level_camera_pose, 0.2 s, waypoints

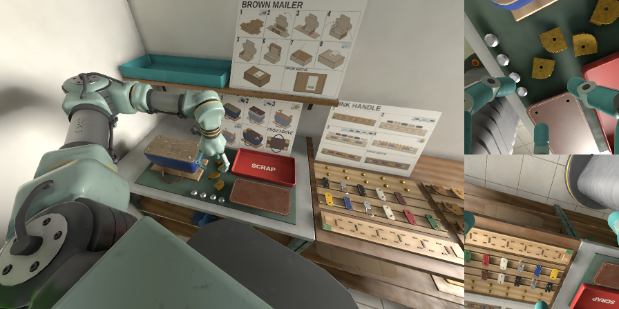R 454 296 8, 0 100 0, -86 0 50, 142, tips 0 -82 147, 71 41 147, -71 41 147. L -67 455 384, 0 100 1, 17 -1 99, 62, tips 0 39 146, 34 -20 147, -34 -20 146. Base. Camera 1413, 0 72 69, 100 0 0
R614574252500600500414500550142t500500500i500500500m500500500 L483614346500600501517499599062t500500500i500500500m500500500 B500500500

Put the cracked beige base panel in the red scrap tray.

R613574252500600500414500550142 L468606354500600500473500596061
